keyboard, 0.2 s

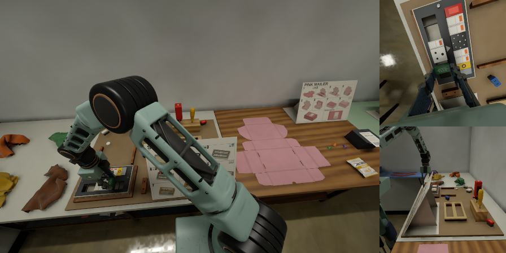R -383 671 278, 0 100 0, -9 0 100, 43. Base. Camera 780, 0 73 69, 100 0 0

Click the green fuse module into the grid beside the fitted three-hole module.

> a3 f4 x9
